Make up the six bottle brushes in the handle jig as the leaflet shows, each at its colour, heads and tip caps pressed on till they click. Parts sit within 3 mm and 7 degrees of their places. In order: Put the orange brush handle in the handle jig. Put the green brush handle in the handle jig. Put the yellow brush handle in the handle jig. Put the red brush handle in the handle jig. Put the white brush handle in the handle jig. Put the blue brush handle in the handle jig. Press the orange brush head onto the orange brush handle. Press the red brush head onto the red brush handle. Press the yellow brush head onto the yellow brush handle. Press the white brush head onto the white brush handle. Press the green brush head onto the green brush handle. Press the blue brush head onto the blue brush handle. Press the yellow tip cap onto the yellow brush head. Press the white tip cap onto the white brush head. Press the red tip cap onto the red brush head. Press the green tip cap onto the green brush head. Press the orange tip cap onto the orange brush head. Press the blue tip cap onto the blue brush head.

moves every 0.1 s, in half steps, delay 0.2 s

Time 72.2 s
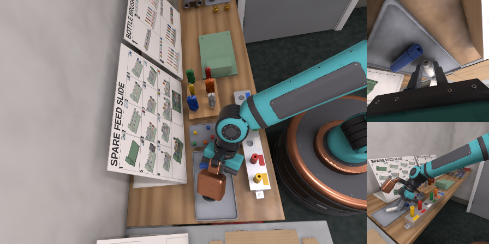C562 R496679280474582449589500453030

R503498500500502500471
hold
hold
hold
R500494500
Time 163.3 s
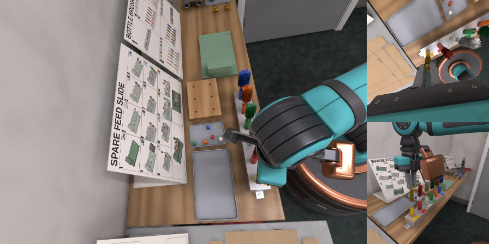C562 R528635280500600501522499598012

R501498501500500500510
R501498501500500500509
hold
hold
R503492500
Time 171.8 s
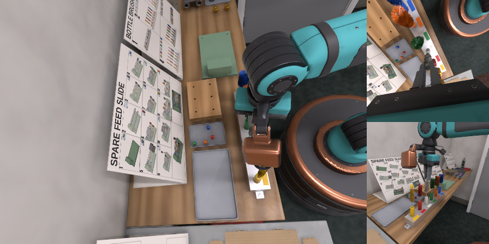C562 R527634310500600500597500478012

hold
hold
hold
hold
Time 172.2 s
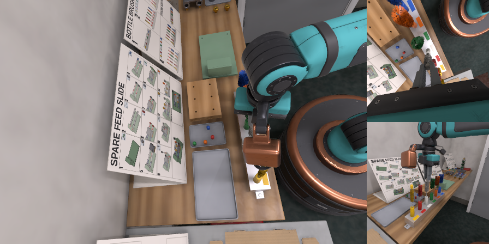C562 R527634310500600500597500478012

hold
R503500500499500501511
hold
hold
hold
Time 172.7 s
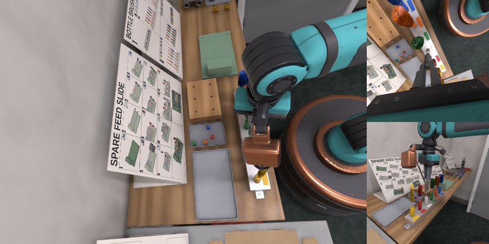C562 R527634310500600500597500478023

hold
R503486500
R503470500
R499458501
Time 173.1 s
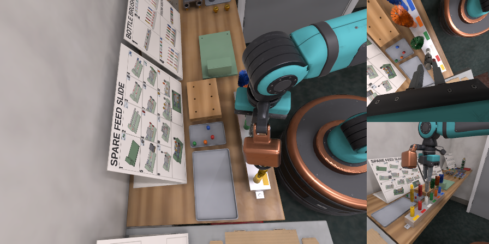C562 R527634310500600500597500478023

R493454504
R482466507
R470484510
R462504513
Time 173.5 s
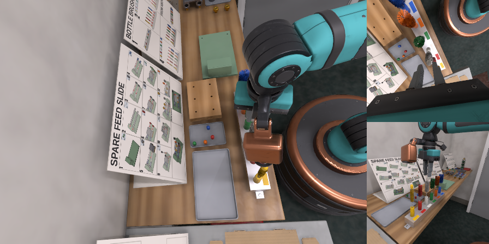C562 R526627311500600500597500478023

R459520513
R456538516
R452556517
R445580519
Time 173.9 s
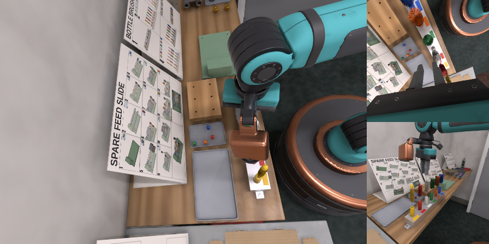C562 R517631313500600499597500478023

R439604521
R435624523
R436632524
R444624520
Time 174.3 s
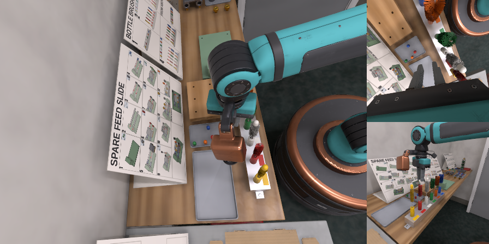C562 R508646316500600500597500478023

R453610519
R463586514
R472566511
R482540507
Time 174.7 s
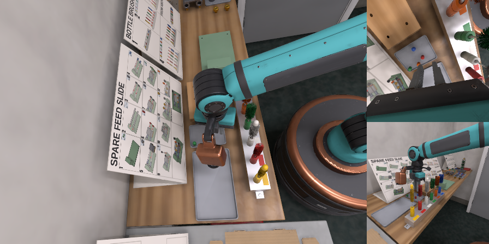C562 R498668320500600500597500478023

R492520503
hold
hold
hold
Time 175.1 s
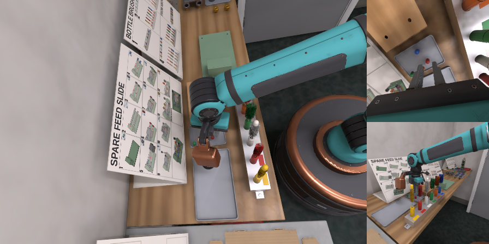C562 R496672320500600500597500478023

hold
hold
hold
R501496499
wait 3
R501514499
R503528500501500499500
R503540500
R503538500
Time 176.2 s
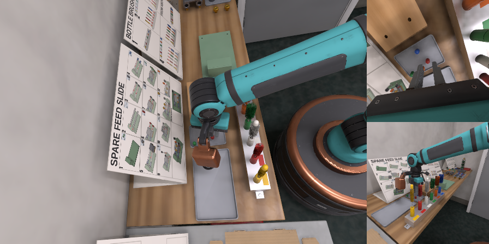C562 R496673320500600500597500478023

R501530499
R501522499
R503512500
hold
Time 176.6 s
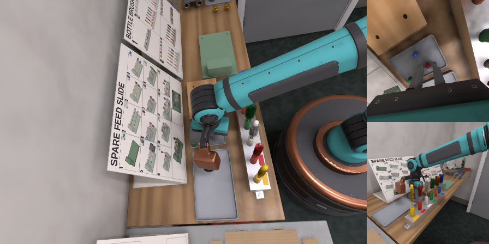C562 R496679320500600500597500478023

hold
hold
R500498500499500501477
hold
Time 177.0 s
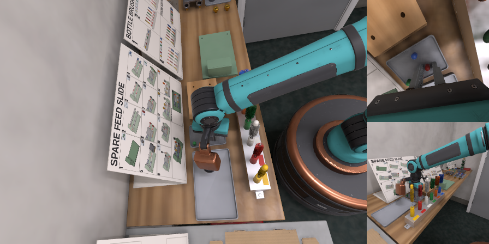C562 R497681320500600500597500478021

hold
hold
R503494500
R503478500
R503458500
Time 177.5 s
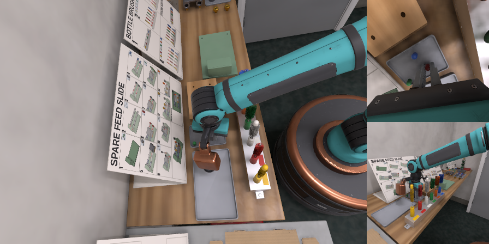C562 R496681320500600500597500478012

R503440497
R507432496
R514428489501500499500
R524422479
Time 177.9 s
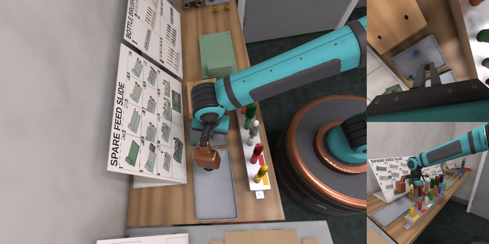C562 R497674320500600500597500478012

R539410466
R551396455
R565388446
R570384440
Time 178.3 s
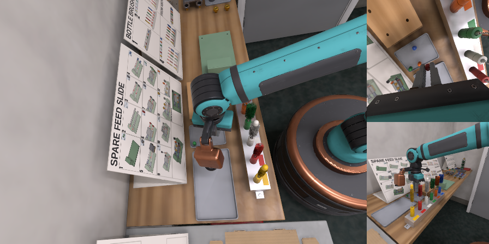C562 R502658315500600500597500478012

R575388439
R572396442
R566410447
R559428455
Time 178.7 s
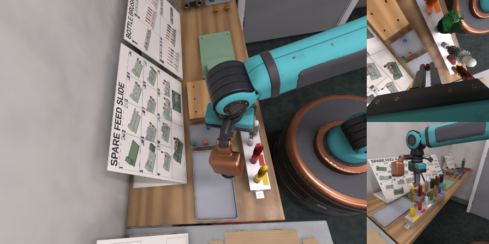C562 R513642306500600500597500478012

R548444463
R541458470
R537474474
R532488476
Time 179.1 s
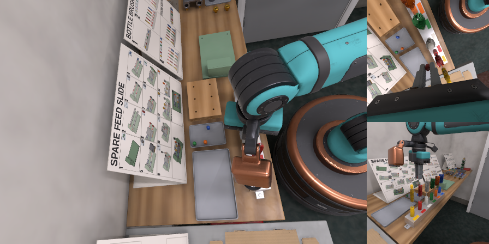C562 R522630299500600500597500478012

R525506483
R516518490
R508518497
hold
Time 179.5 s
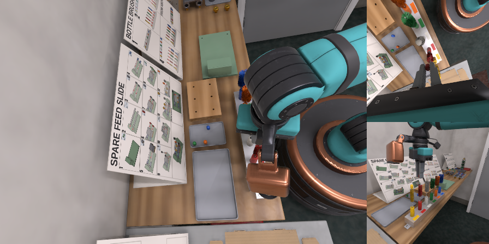C562 R527628295501600500597500478012

hold
hold
hold
hold
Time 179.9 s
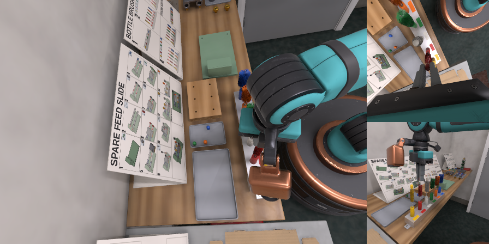C562 R527630295501600500597499478012

R503500500
R504506499501500501500
R506510500
R504512501
R504512501
R501512501
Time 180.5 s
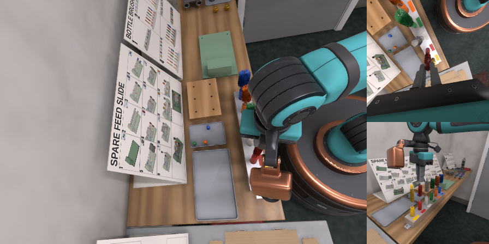C562 R528632295500600501597500478012

R499510501
R496510501
R497512500
R500512500
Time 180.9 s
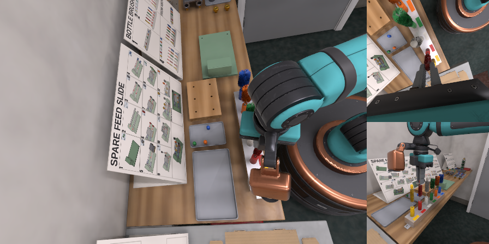C562 R527634295500600501597500478012

R503512500
R501516501
R501520501
hold
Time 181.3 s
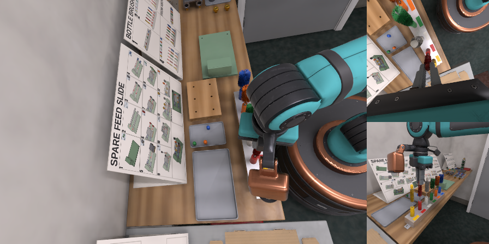C562 R527635295500600501597500478012

R500498500500500500500
hold
R503498500
hold
R504498501
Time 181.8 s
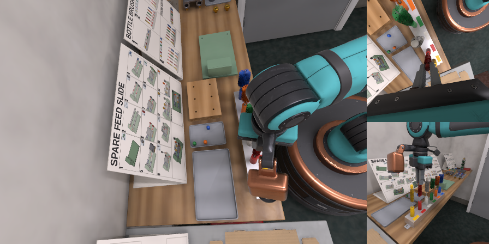C562 R527635295500600501597500478012

hold
R501498501500500500510
R501498501500500500509
hold
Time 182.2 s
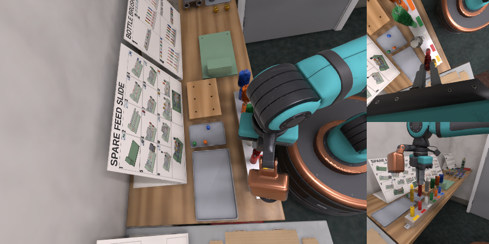C562 R527635295500600501597500478019

R503498500
R503496500
R503484500
R501470501
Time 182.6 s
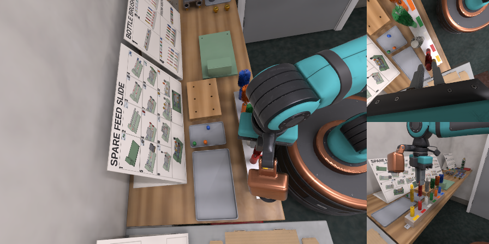C562 R527635295500600501597500478021

R497460503
R493460504
R483472509
R473490513
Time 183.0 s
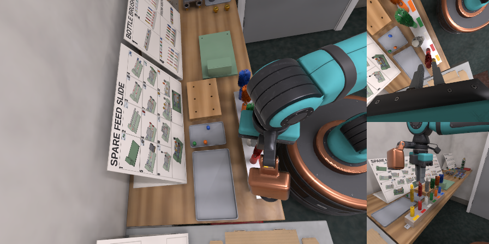C562 R527630295500600501597500478021

R465508516
R458524517
R446540523
R435556529
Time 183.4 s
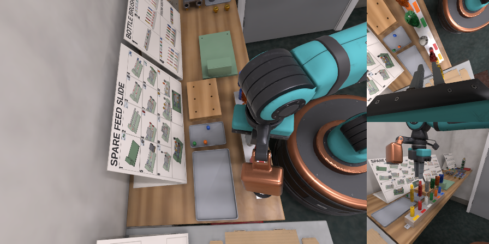C562 R522630297500600501597500478021

R421574537
R410588543
R404596546
R401600546
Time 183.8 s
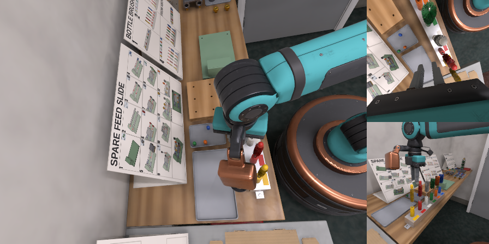C562 R508642303500600501597500478021

R405598544499500501500
R411592541
R422580536
R435568529
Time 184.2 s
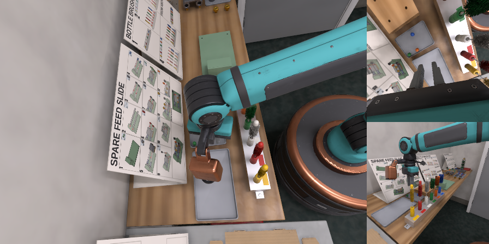C562 R493657309501600500597499478021

R449552523
R462538519
R477522511
hold
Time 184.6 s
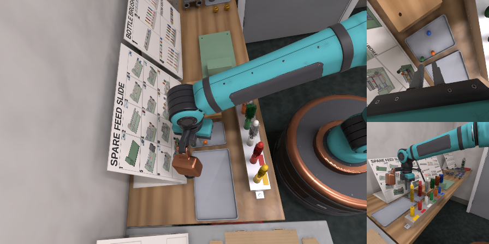C562 R482669314500600500597500477021

hold
hold
R501512499
R503528497
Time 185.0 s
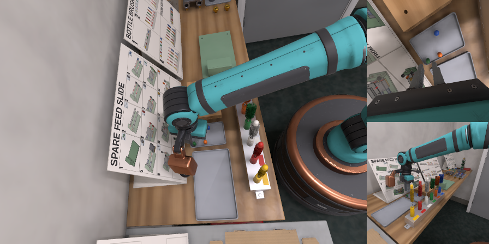C562 R480671315500600500597500478021

R504538499
R504538499
R503530500
R501522499
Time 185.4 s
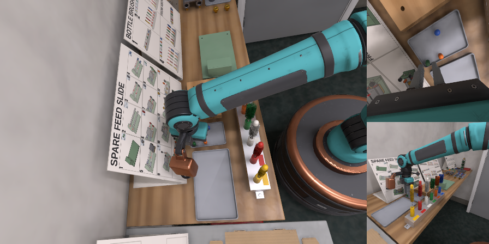C562 R480677315500600500597500478021

R503512500
hold
hold
hold
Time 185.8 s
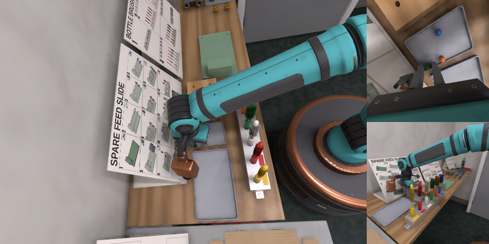C562 R480680315500600500597500478021

R500498500500500500479
hold
hold
hold
R503494500
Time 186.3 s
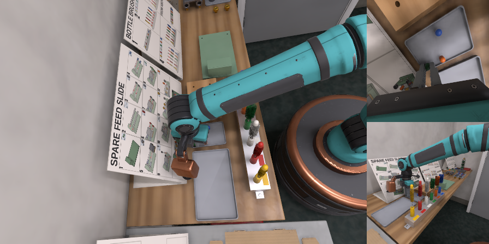C562 R480680315500600500597500478012

R503476500
R503456500
R504442499
R508436500
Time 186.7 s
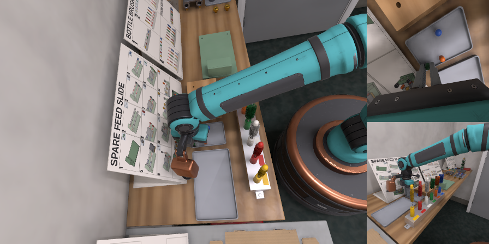C562 R480676315500600500597500478012

R520434503
R534432506
R557422511
R575412515
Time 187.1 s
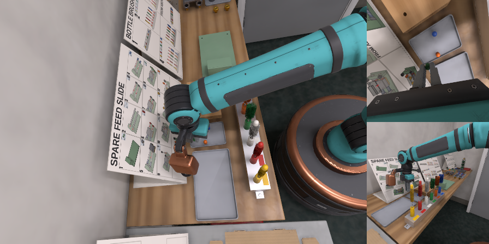C562 R484665316500600500597500478012

R596400519
R608392522
R613390522
R613394522
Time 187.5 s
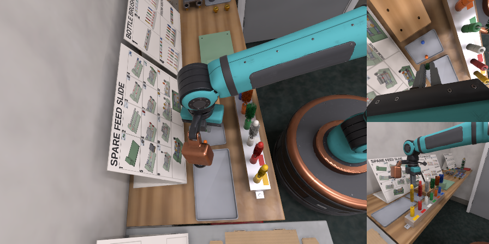C562 R497651319499600500597501478012

R605404519
R592416518
R575432515
R561448512
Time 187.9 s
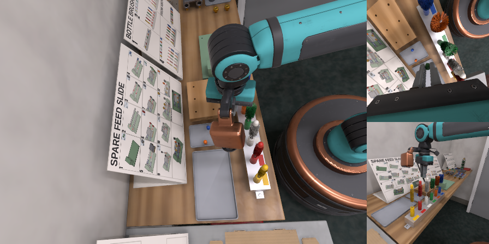C562 R516632323499600500597501478012

R551462508
R544478507
R533498507
R521516504
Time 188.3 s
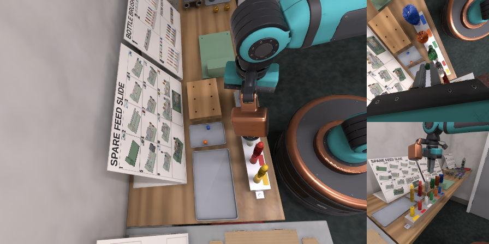C562 R524627324500600500597500478012

R511518503
hold
hold
hold
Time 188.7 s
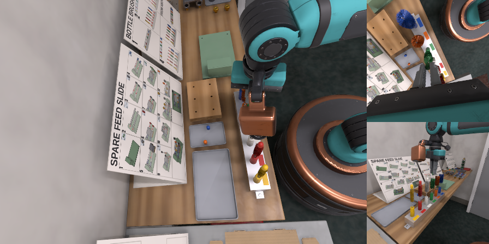C562 R526629325500600500597500478012

hold
R504502499501500501500
R504506499504500504500
R506510500
R506512500
R503512500
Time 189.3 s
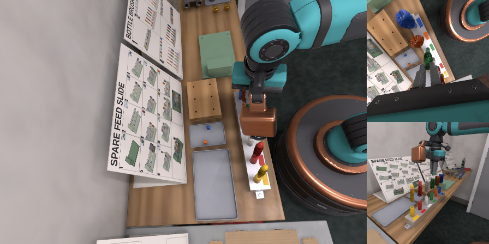C562 R527630325499600501597502477012

R500512500
R496510501
R496510501
R499510501
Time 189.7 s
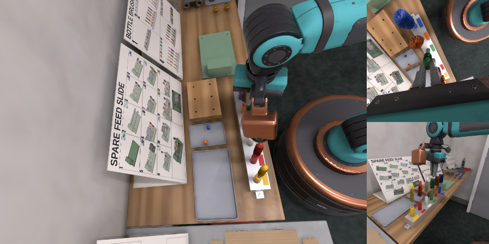C562 R527633325498600502597502478012

R500512500
R503512500
R501518501
R501518501
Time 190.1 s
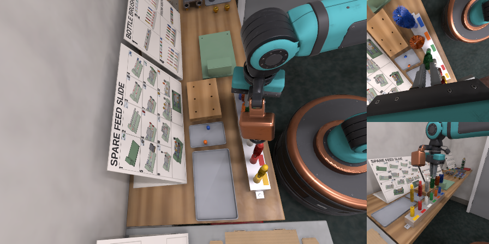C562 R526634325498600502597502478012

hold
R500498500
hold
hold
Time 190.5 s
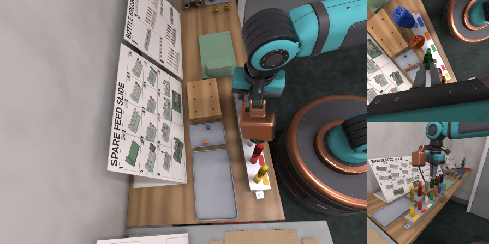C562 R526634325498600502597502478012

hold
hold
hold
R503500500500500500510
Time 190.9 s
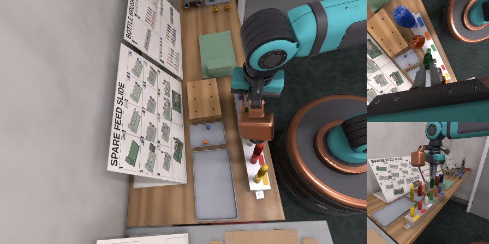C562 R526634325498600502597502478012

R503500500499500501509
hold
hold
R503494500500500500500
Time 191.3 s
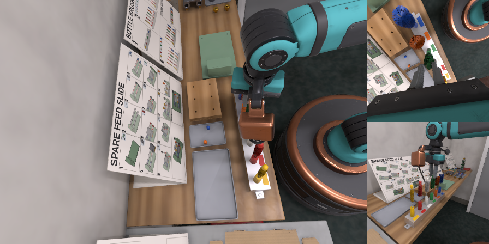C562 R526634325498600501597502478021

R503480500
R500464500
R496456499
R487458499
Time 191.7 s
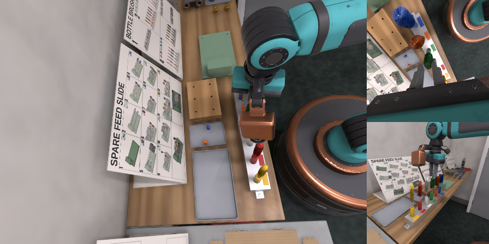C562 R526631325498600501597502478021

R476478499
R466496497
R458516495
R450530493
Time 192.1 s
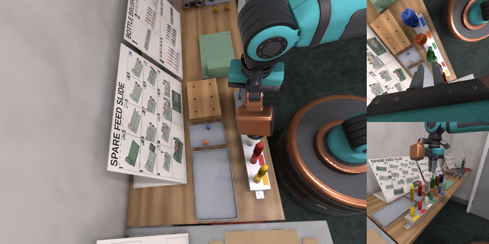C562 R522628325498600501597502478021

R443550489
R435572486
R426598480
R421614478499500499500
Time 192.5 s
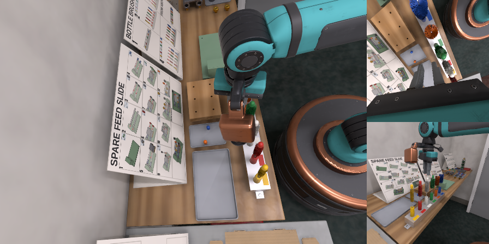C562 R513635323498600501597502477021

R421622475
R425622476
R433608479
R445590482497500500500
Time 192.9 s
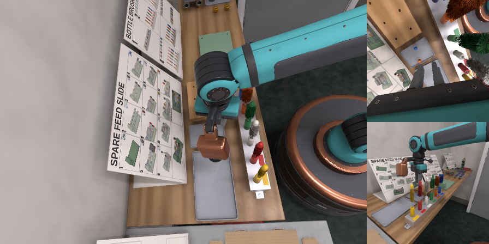C562 R499656319500600501597500477021

R459568487
R470550490
R484528493
hold
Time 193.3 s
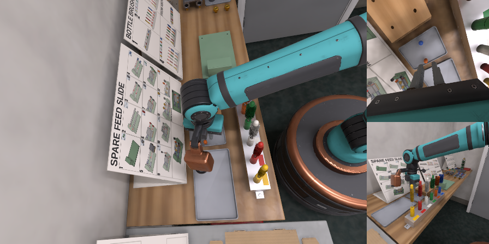C562 R491669316500600500597500477021

hold
hold
R503512500
R503528500
R503538500
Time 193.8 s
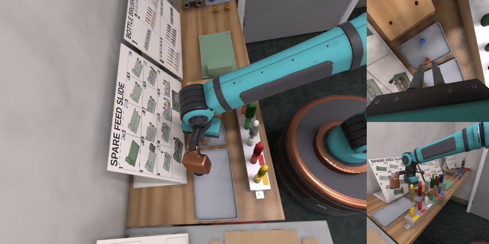C562 R490671316500600500597500477021

R501536501
R503528500
R503522500
R501512499
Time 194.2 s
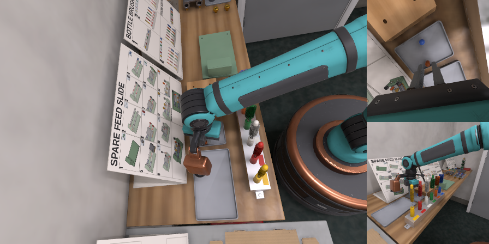C562 R490677316500600500597500477021

hold
hold
hold
R501498501500500500479
